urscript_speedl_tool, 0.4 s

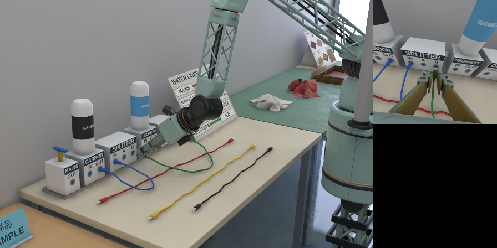R -145 676 1660, -65 64 42, 54 0 84, 12. Camera 748, 1 32 95, 100 -2 0

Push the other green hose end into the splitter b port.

speedl(in_tool([0.003, 0.001, 0.005, 0.00, 0.00, 0.00]), a=5)
rq_move(255)
